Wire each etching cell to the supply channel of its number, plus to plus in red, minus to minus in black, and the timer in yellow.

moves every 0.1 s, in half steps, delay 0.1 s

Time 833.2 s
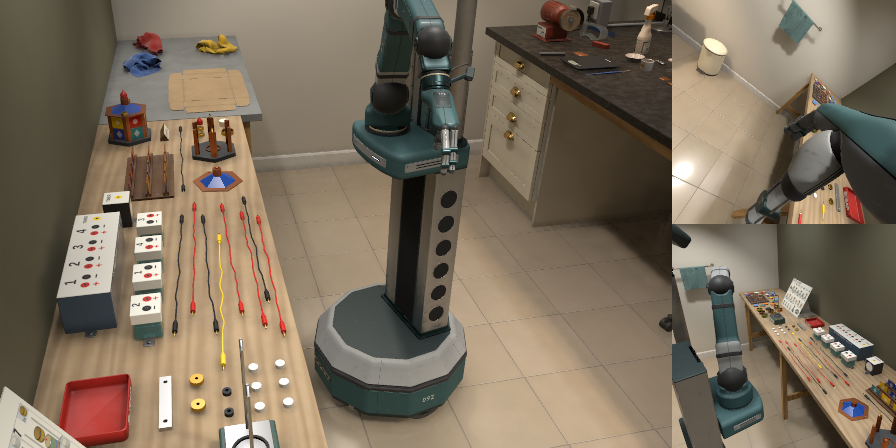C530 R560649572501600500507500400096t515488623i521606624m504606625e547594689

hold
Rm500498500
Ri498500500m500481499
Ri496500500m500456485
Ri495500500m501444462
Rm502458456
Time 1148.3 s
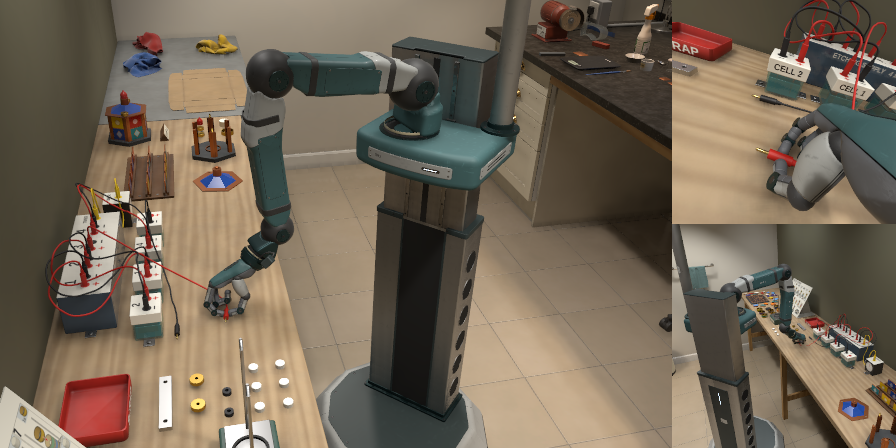C530 R441742552498592460400500505001t518534606i521555608m507545563e470607574

R500472500t502512494i502483488m500500502
R490446503502498504500t502517490i503479484m500500501
R481422505505494506500t502513492i504483488m500500499
R470406507510492507500t501509495i503487491m500501498
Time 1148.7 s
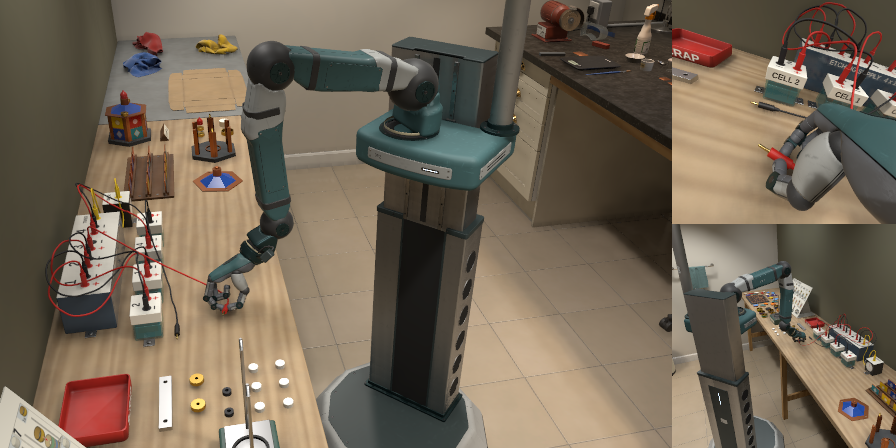C530 R440734552497592461400499504000t519534606i519553608m507545564e472596576

R464400508511490508500t501508496i503488492
R463396509511490508500t500508496
R463396509513490510500
R460396510513490510500
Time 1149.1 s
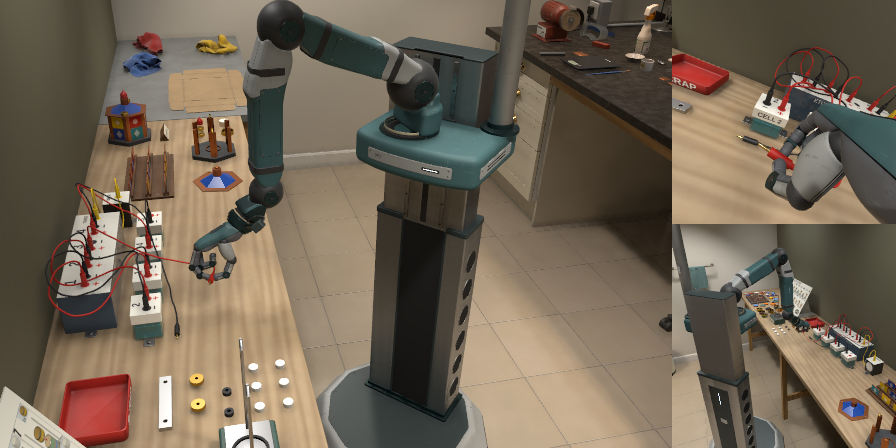C530 R432712554494595468400492497001t519534607i519554608m507546562e480577582

R462398511513490510500
R458398513513490510500
R454400515514490508500
R450404520516490509500
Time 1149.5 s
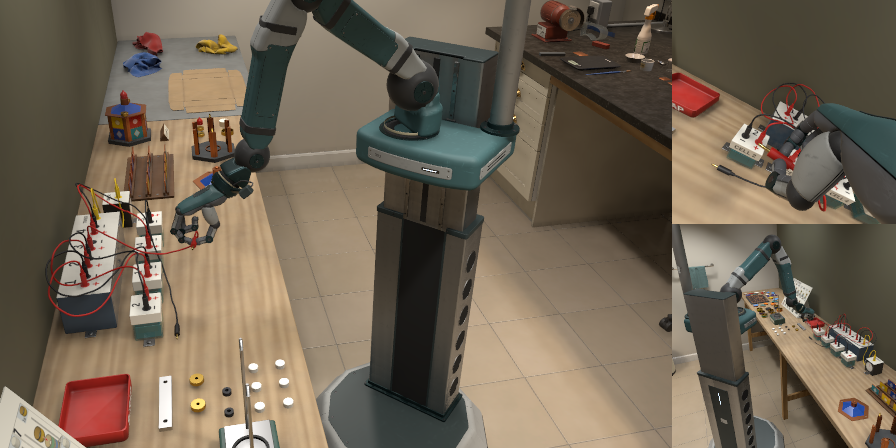C530 R424691557489597476402486488001t519533607i519554608m507546562e490562589

R446408522516492509500
R443412525516492509500
R438414528517492510500
R435416533517492510500
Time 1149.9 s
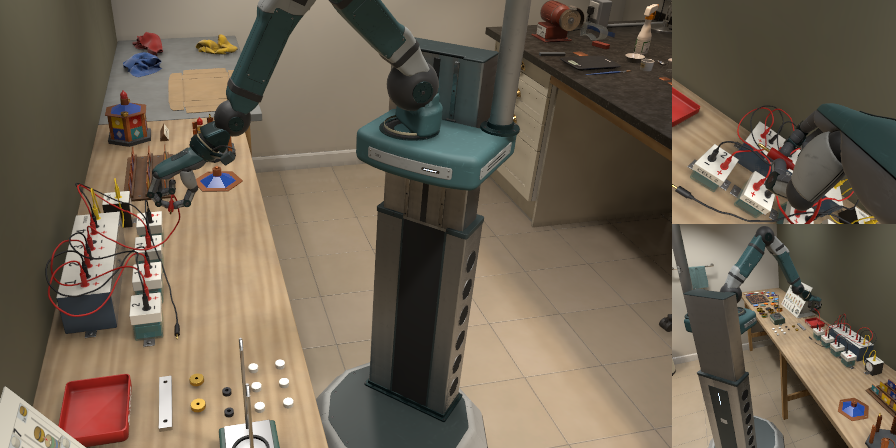C530 R412671562484598487404481480001t519533607i519554608m507546562e498554595

R435420539517492510500t499509495i503487491
R444426550520492513500
R458434566525490514500
R483452582528492513500t500512493i503485489
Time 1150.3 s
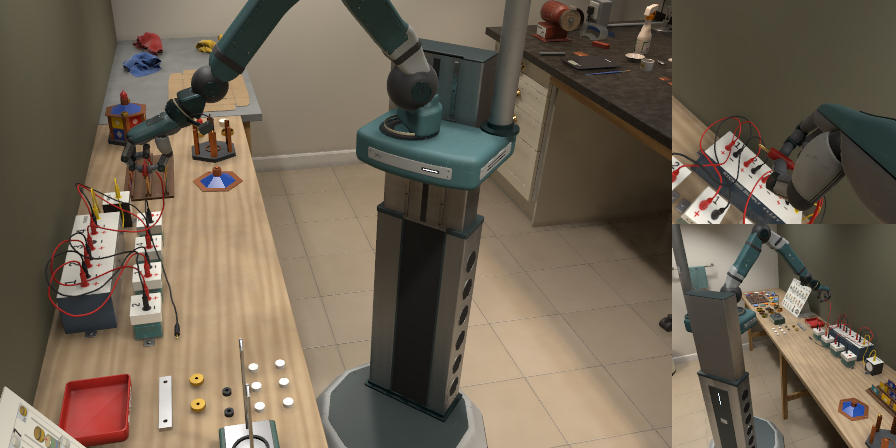C530 R399655571476597499407476471001t518534607i519554608m507546562e502551600

R510476596529492512500t501514492i504483487
R535500599527494511500t501516490i504481485
R547516596526498509500t501514492i504483487
R549530595524498508500t500511494i503485489
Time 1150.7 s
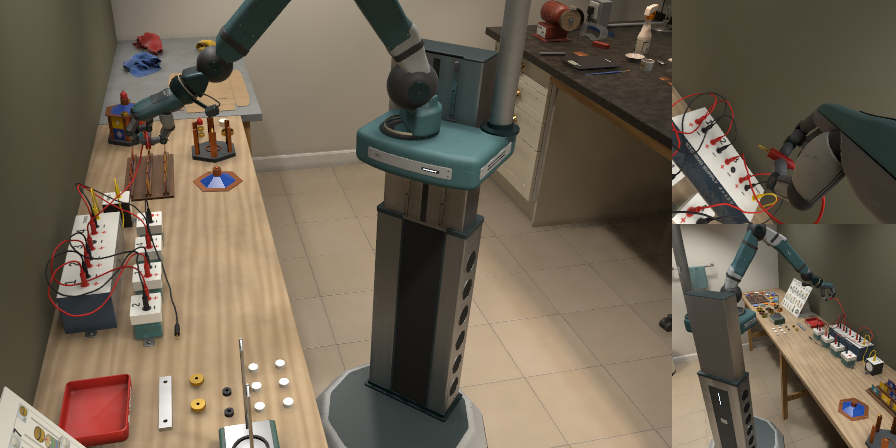C530 R402651591467593517411476461001t518534606i519553608m507546562e508547606

R546540595527498508500t501514492i504483487
R537550593528498506500t501516490i505481485
R527560591528498506500t501514492i504483487
R515570586529498505500t500513492
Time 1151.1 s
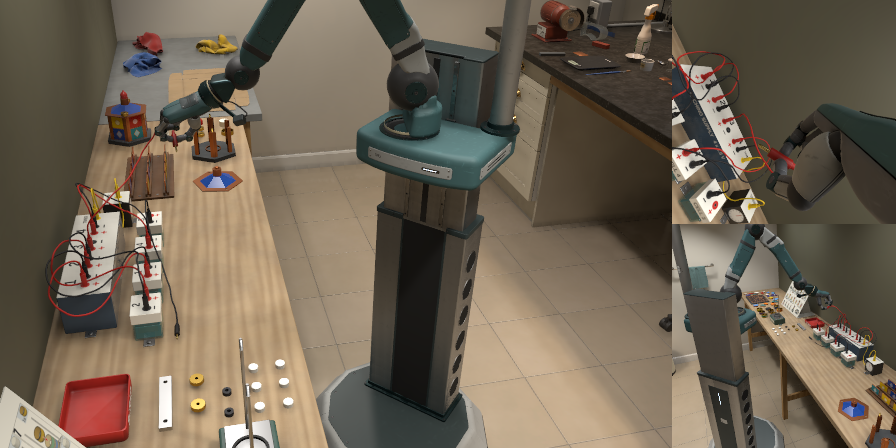C530 R411659611462586533413478456001t518534606i519554608m507546562e505548610

R504576581531496506500t500509495i503486490
R492582570534492505500t500507496i503488492
R484582561535490504500t500510495i503486490
R477574547535488504500t500512493i504484488
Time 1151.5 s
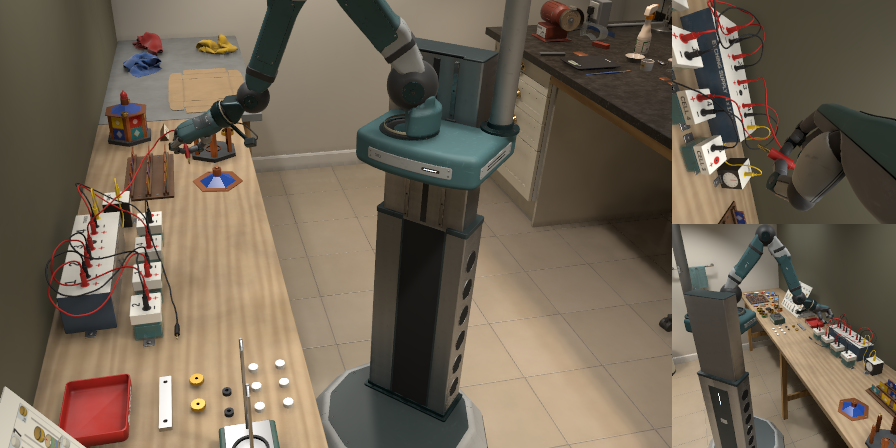C530 R410676627456575550416486447001t518534607i519554608m507546562e490559616

R475566533535484504500t501515491i505482486
R470558520535484504500t501517490i505480484
R466552512533482503500
R465548506534482501500t500514492i504482486
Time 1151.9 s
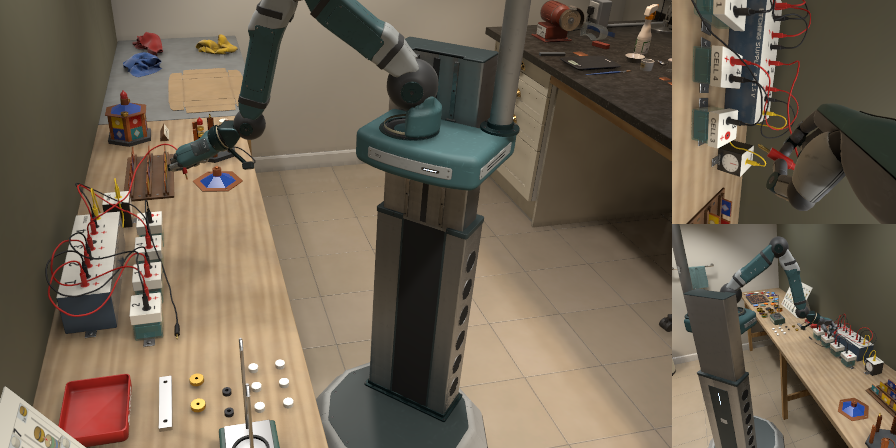C530 R404689634448560562423499436001t518534606i519553608m507546562e478572618

R463546502535482504500t500512493i504484488
R458546499535482504500t500509495i503486490
R453548499533482503500
R440548502526486502500
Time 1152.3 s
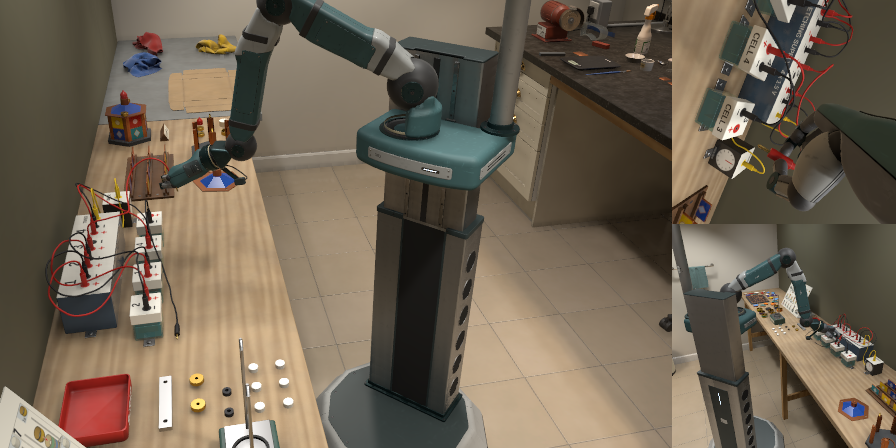C530 R395698635438542567432515428001t518534606i519554608m507546562e470585618

R432546506519490502500t500511494i503484489
R428540508510496500500t501514492i504482486
R432532506t502519488i504480486
R458518503500500500500t503521486i505478484
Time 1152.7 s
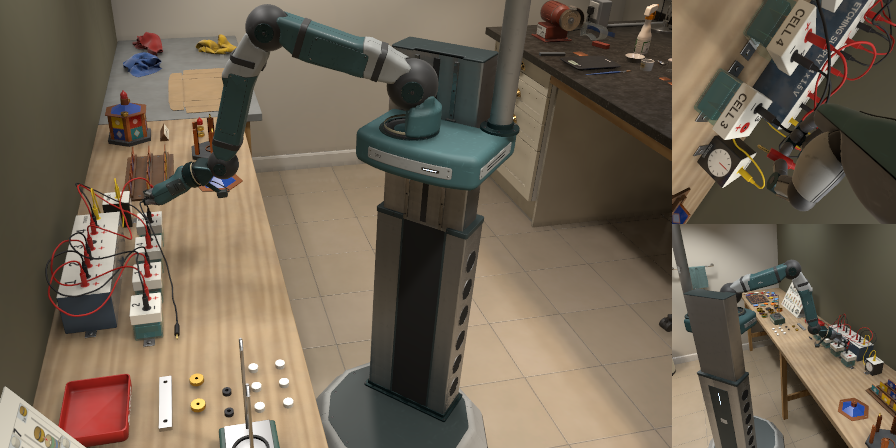C530 R381707636434533568436523427001t518534606i519553608m507546562e465599619

R483506500t502518489i504481487
Rt501514492i503484490m500500499
Rt501511494i503487492
hold
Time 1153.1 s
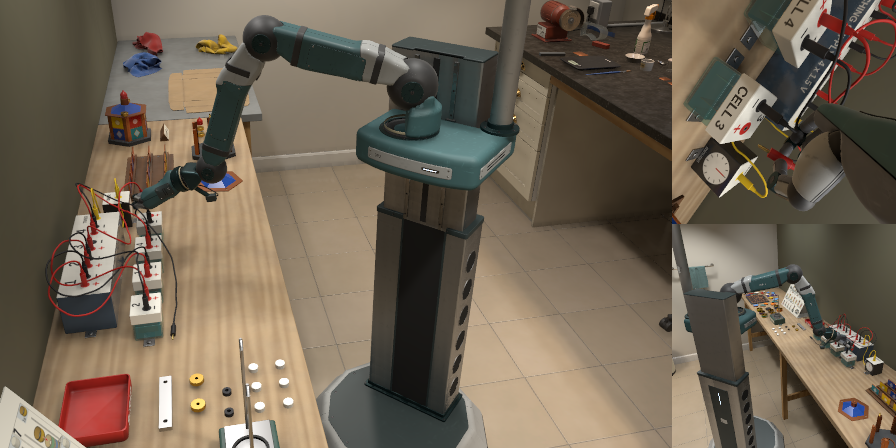C530 R377709636434533568436523427001t518534607i519554609m507546562e464600619

Ri503486491m500500501
hold
hold
R502512501489506494500
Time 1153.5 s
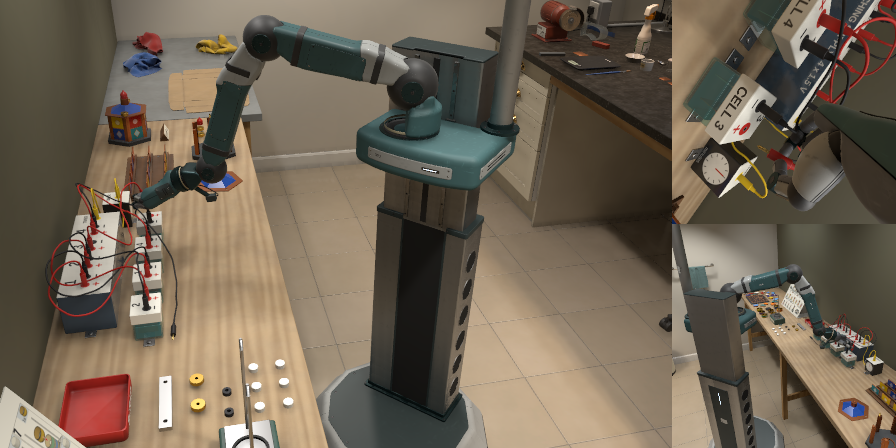C530 R377709636434533568436523427001t518534607i519554609m507546562e464600619

R504524501478512489500
R504528501474512488500
R500524500480512490500
R496516502489506494500
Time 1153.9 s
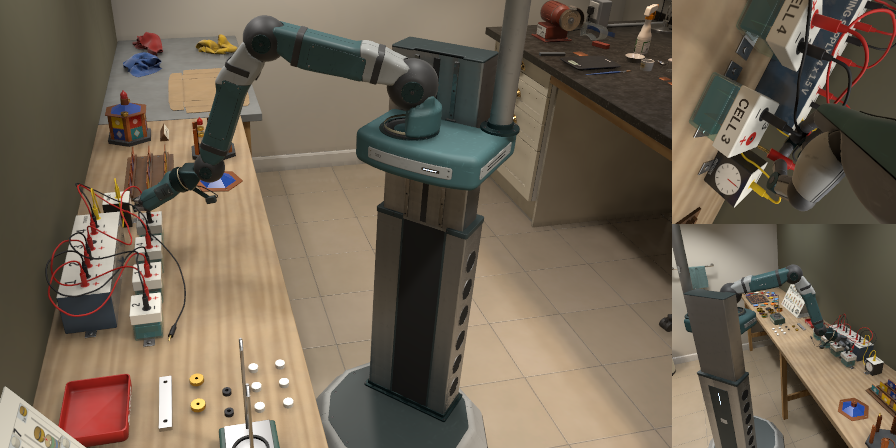C530 R378714636442547566432517428001t518534607i519554609m507546562e464601619

R492510501497502498500
R492506501
R492504501
R492506501
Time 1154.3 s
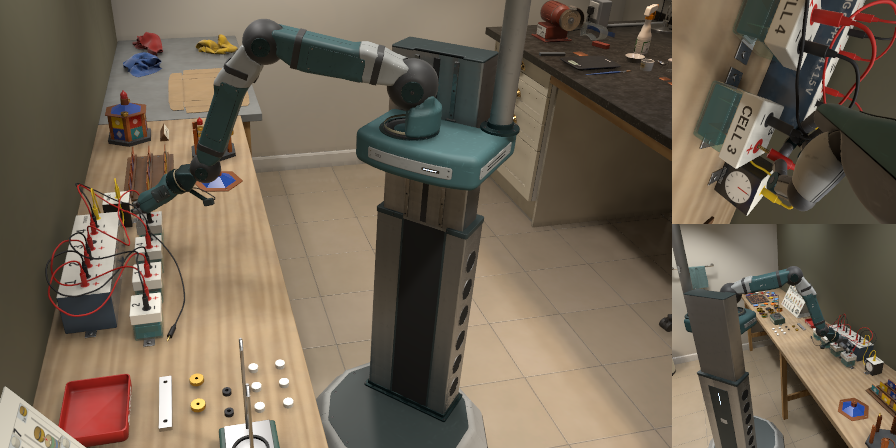C530 R376716637444550566431516429001t518534607i519554609m507546562e464603619

R494508501
R499506502496502502500t501513493i503485491
R503504500493506502500t502515491i504483488
R508500499488508503500t503518489i504481486
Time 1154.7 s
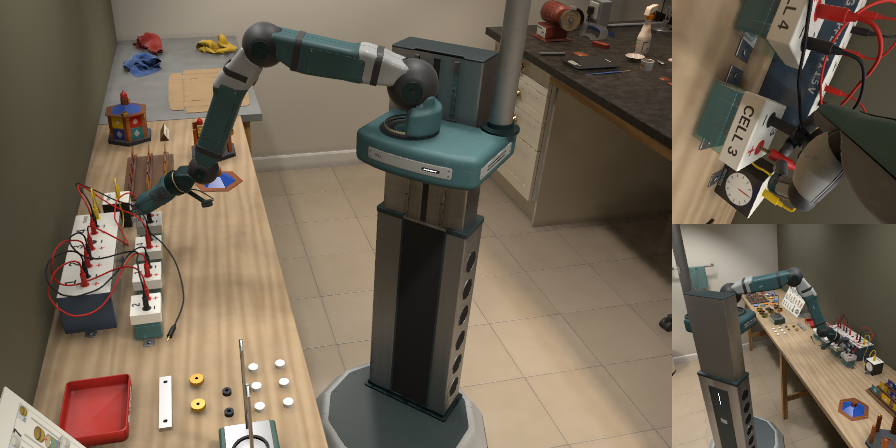C530 R376717637444551565430514430001t517534607i519554609m507546562e463604619

R514496498484510505500t504520487i505479484
R518496496481512505500t504519488i505480485
R518498496481512505500t504520487
R514502498488508503500t504522485i505478482
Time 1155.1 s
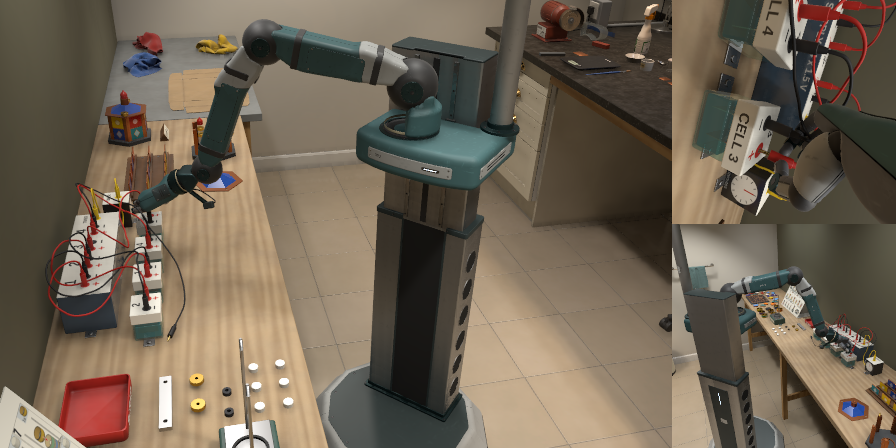C530 R378716636447557563425504434001t516534607i519554609m507546562e464602620

Rt504524483i506476480
hold
R505502496t504524483i506475479
hold
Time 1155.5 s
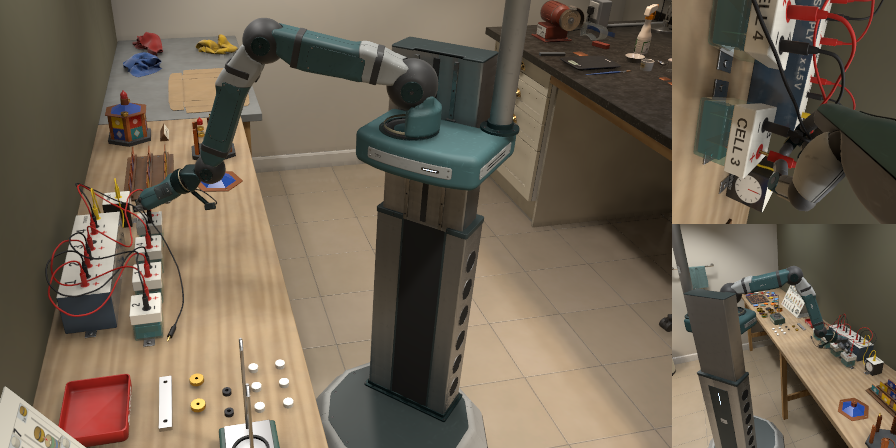C530 R379716636448559562424500436001t517534607i519554609m507546562e464602620

hold
hold
R506502495t504525482
hold
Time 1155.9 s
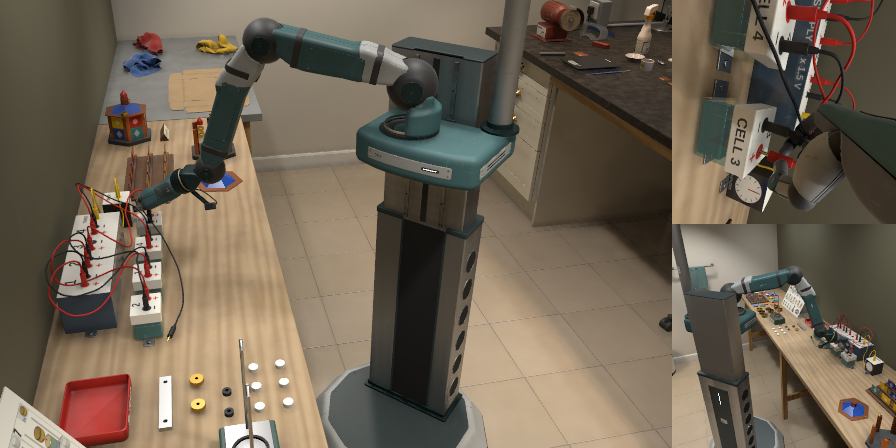C530 R379716636448559562424500436000t517534607i519554609m507546562e464602620

R506502495
R506504495
R506508495
R506510495
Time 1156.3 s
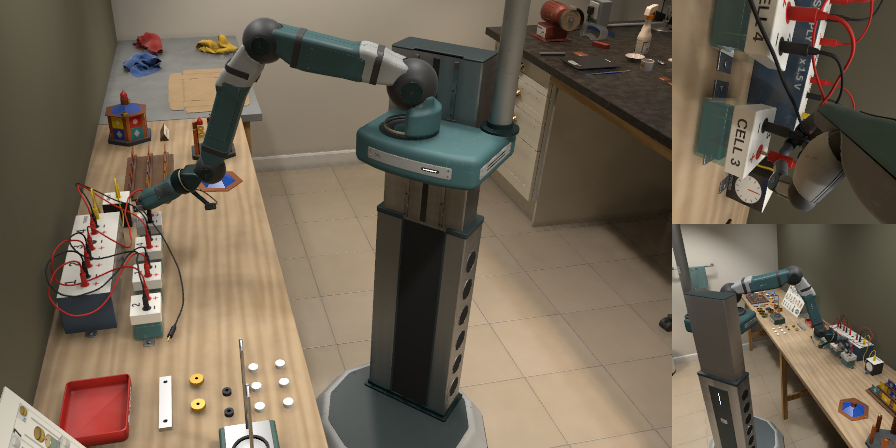C530 R379716636448559562424500436000t517534607i519554610m507546562e464602620

R506514495
R508516496i507474478m500499500
R508518496
R510520497
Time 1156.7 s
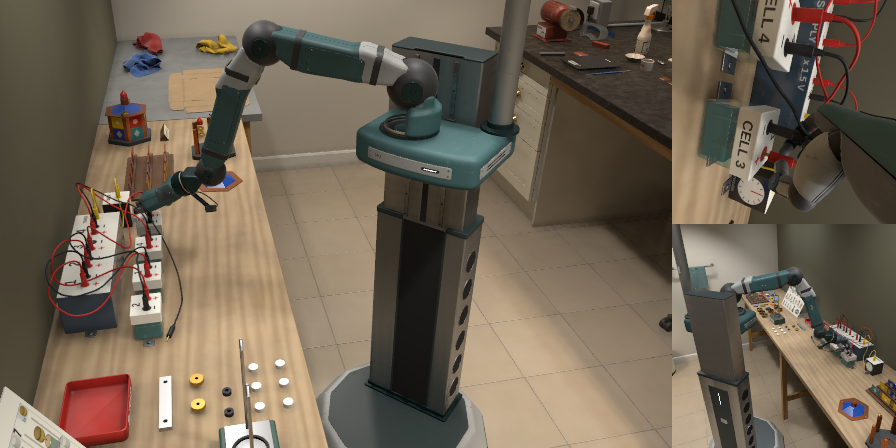C530 R379718636447558562424500436000t516535607i519554610m507545563e464604620

R511526498
R510530500
R508530499
R505528496
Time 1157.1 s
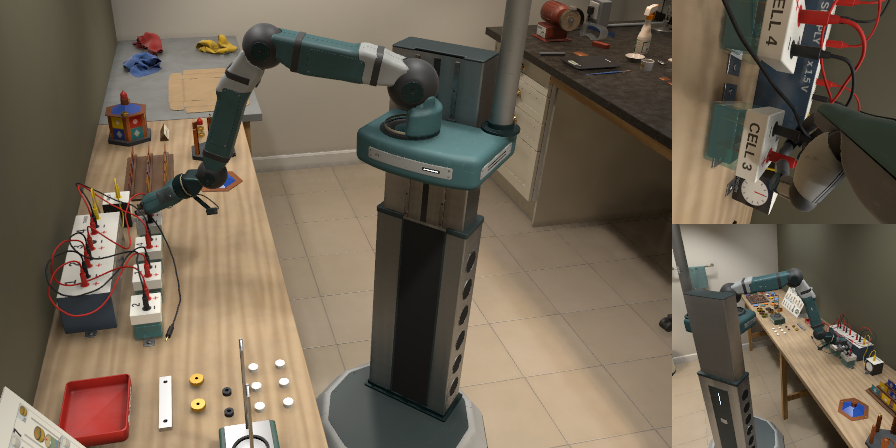C530 R380720636447558562423499436000t516535606i518555610m507545563e463605620

R508526496
R511528496
R511530498
R512530501
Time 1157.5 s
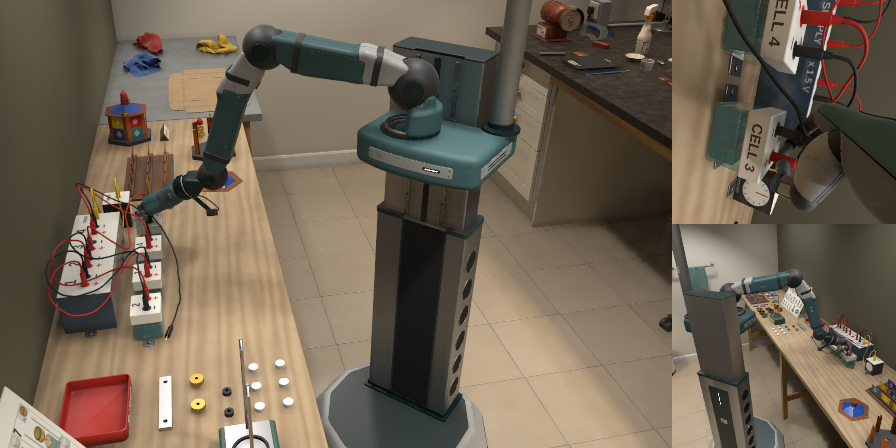C530 R380720636447558562423499436000t514535606i518555610m507545563e463606620

R508530503
R506528502t507524484i507474479
R503516500t506518489i505480484m500499502
R501504496t504505498i501496494m500499506
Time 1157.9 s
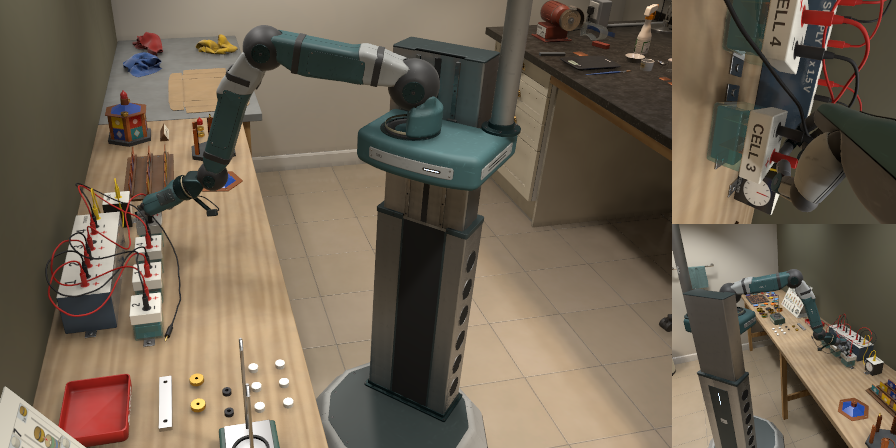C530 R380720636448559562423499436000t514535606i518555610m507545563e463606620

R501498496t503495500i499508497m500499510
R501494496t503493501i499510498
R503478492502498501500t502493501i499510499m499500507
R507464490t501497500i499505500m499500504
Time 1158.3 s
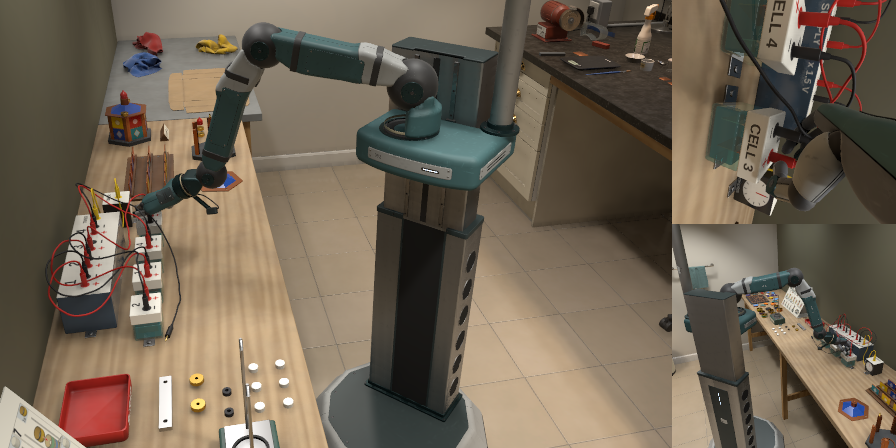C530 R380718635448559562424500435010t518529607i518564607m506544573e464603619

R510452490500498500500i500501501m500500502
R514446488t500501500i500499501m500500499
R532446491495502496500m500500499
R554450495489506492500
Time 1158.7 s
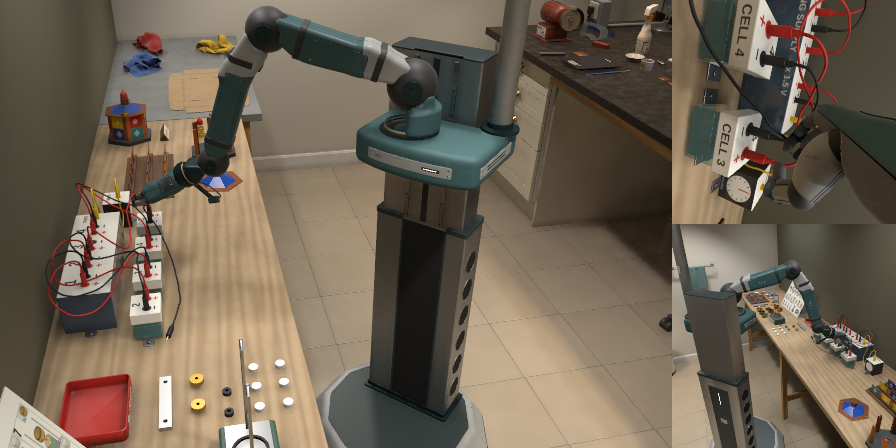C530 R384708633448560561424500435011t518529606i518565608m506544574e467592618

R575460504485510486500
R582472507484514485500
R555488507487510490500
R522498504
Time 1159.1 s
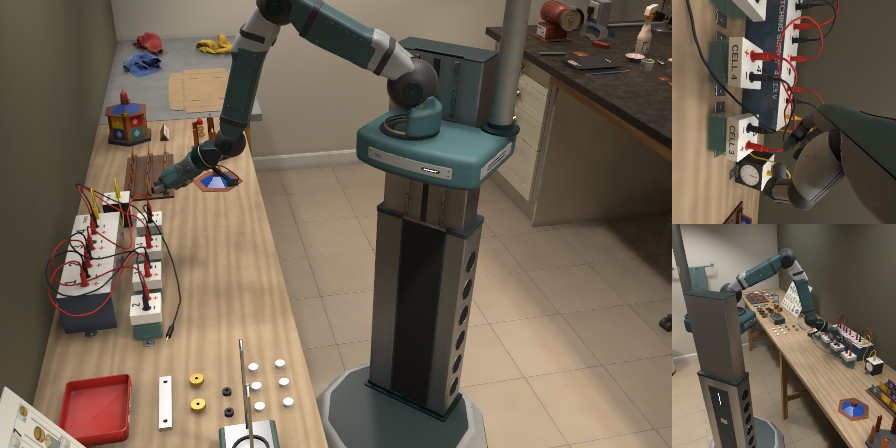C530 R399701633458570557419500441010t518529607i518565608m506544574e473579619

hold
hold
R504500498t500499500i500501500
R532500474501494498500t498488500i498513499
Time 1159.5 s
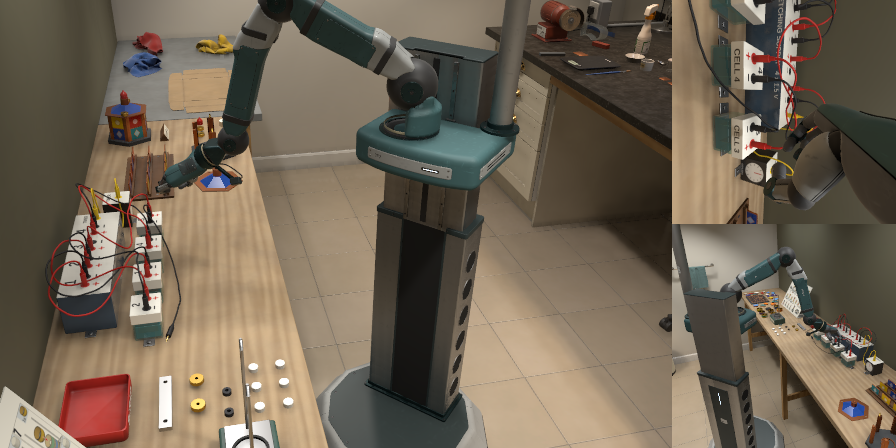C530 R400702633458571557419500441010t518529607i518565608m506544574e474579619

R561502446504488495500t497482510i497522513
R571504426504484495500t498477516i498524517
R566508417502480494500t501480515
R550510410505478494500t501488508i501507505
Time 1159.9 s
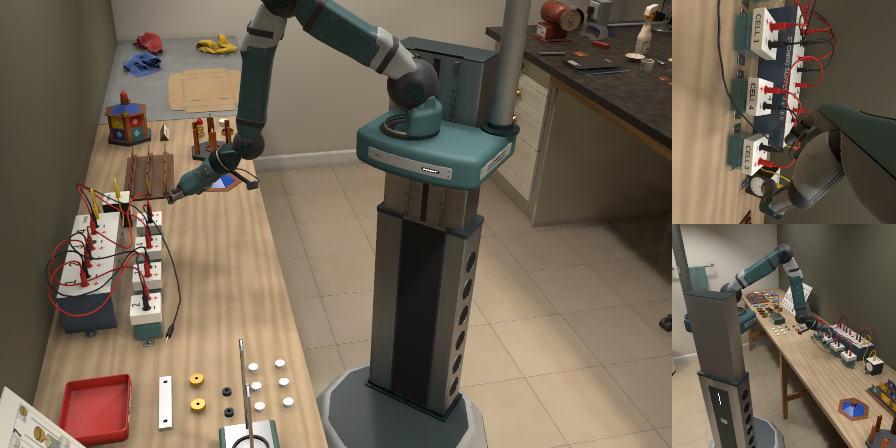C530 R413702619454571554426504432047t516505622i515592624m506544574e475575612

R539512406505474494500i500503501
R531514400505474494500t500498501
R526516397505472494500t499499500
R524516395505472494500t498499500
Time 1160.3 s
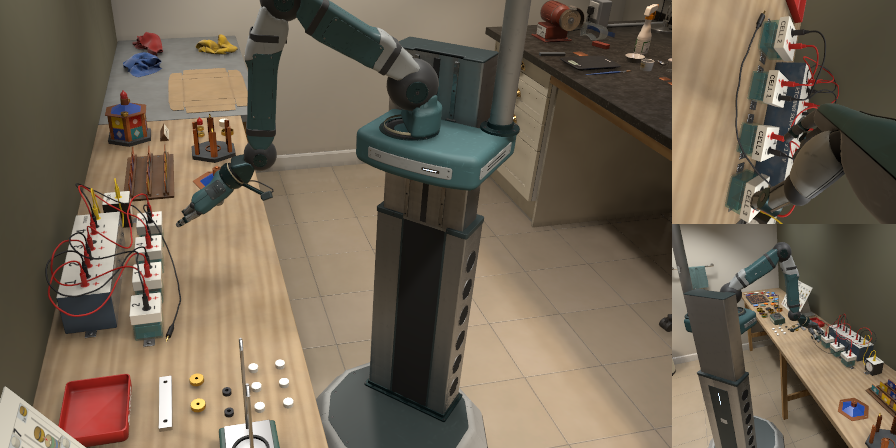C530 R419705599448571548441510420054t517500624i515594625m506544574e476575601

R523516397505472494500
R523514397506472495500
R523514397506472495500
R518518400506474495500
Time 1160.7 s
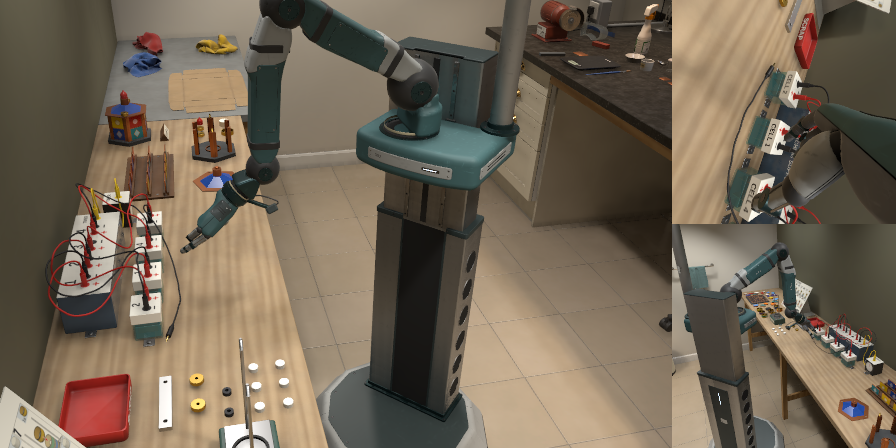C530 R424708578442571539459516410055t515500624i515594625m506544574e478577588

R513522407505476496500
R506526416505478496500
R497530425505482496500
R489536439502486497500
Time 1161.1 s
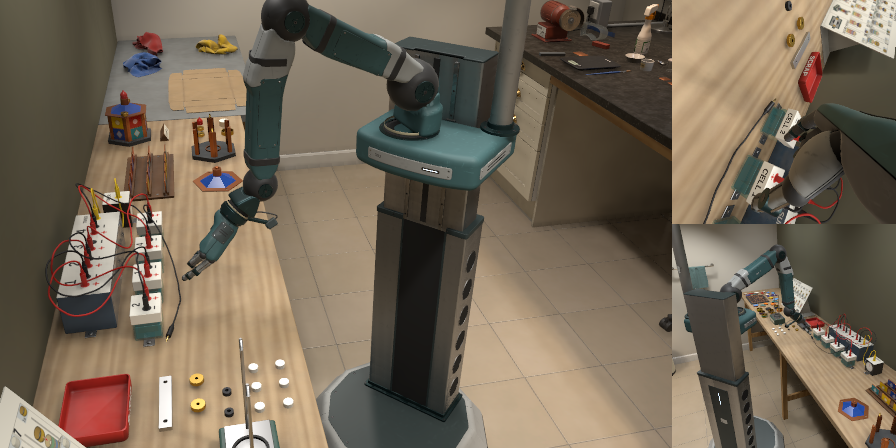C530 R425714560438571533474521406055t515500624i515594625m506544574e479581578

R483538450501490498500
R478540456501492498500
R479538461501494498500
R487522475501496498500
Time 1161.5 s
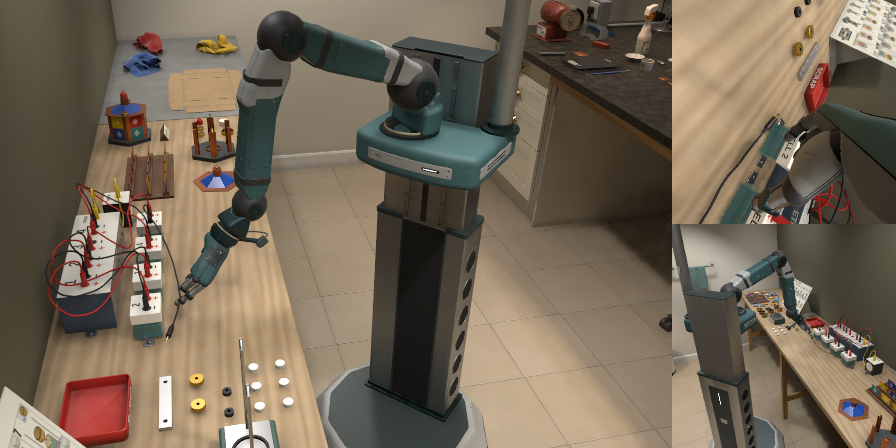C530 R420722551437571531480523405055t515500624i515594625m506544574e476590573

hold
hold
R503500500
hold
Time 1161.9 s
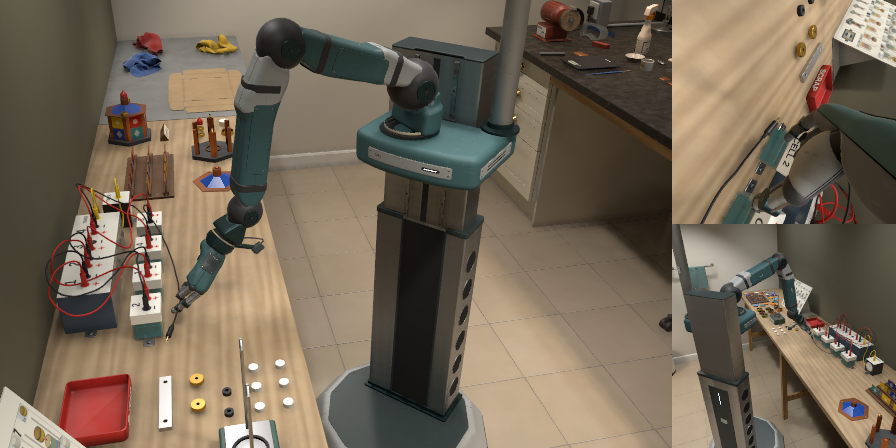C530 R420723550437571530481523405055t515500624i515594625m506544574e476591572

hold
R497506498493510492500
R494514495486522485500
R491518496483526482500
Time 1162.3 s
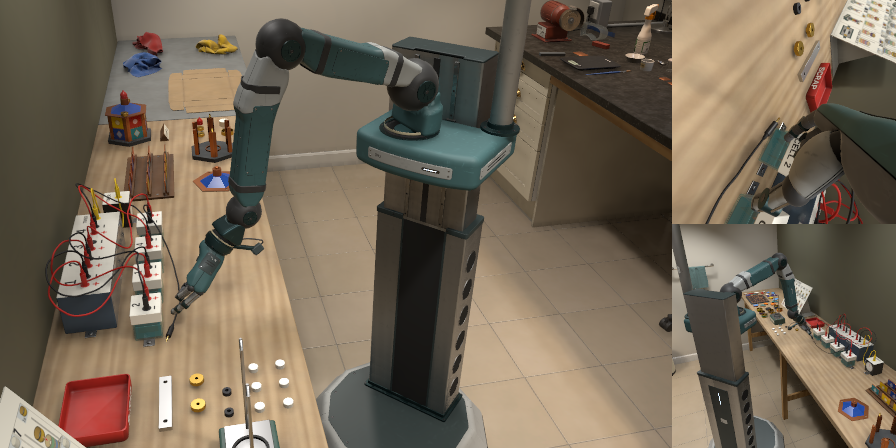C530 R420725549443576531475520405055t515500624i515594625m506544574e476592573

R491518496483526482500
R492516494483528482500
R492518494483528482500
R492520494485526484500
